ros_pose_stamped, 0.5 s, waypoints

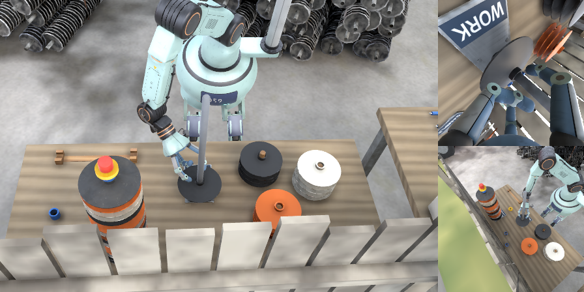R 415 -120 81, 59 52 -61, 47 40 79, 53, tips 0 28 102, 33 19 146, -32 18 147. Base. Camera 1224 -177 1335, -59 10 -80, 7 99 7
pose: {position: {x: 0.4148, y: -0.1197, z: 0.0810}, orientation: {x: 0.374, y: 0.816, z: 0.403, w: 0.179}}
gripper: {position: 0.0527}
thumb: {thumb_x: 0.0000, thumb_y: 0.0283, thumb_z: 0.1024}
index: {index_x: 0.0327, index_y: 0.0185, index_z: 0.1464}
middle: {middle_x: -0.0325, middle_y: 0.0182, middle_z: 0.1468}
base: {forward: 0.0000, left: 0.0000, turn_left: 0.000}

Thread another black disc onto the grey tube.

pose: {position: {x: 0.3537, y: -0.0716, z: 0.1064}, orientation: {x: 0.349, y: 0.827, z: 0.408, w: 0.168}}
thumb: {thumb_x: 0.0000, thumb_y: 0.0285, thumb_z: 0.1017}
index: {index_x: 0.0330, index_y: 0.0183, index_z: 0.1472}
middle: {middle_x: -0.0329, middle_y: 0.0179, middle_z: 0.1473}
base: {forward: -0.0001, left: -0.0001, turn_left: 0.000}
